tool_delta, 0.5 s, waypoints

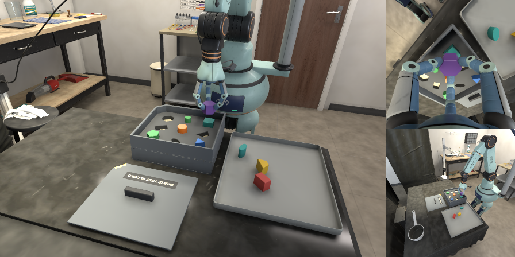R 64 373 797, 1 100 -1, 4 -2 -100, 35, tips 0 -26 146, 22 12 146, -21 12 147. Base. Camera 1280, 1 51 86, 100 -3 0

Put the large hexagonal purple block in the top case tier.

R381465509501499480486t500508497i489494495m512494495
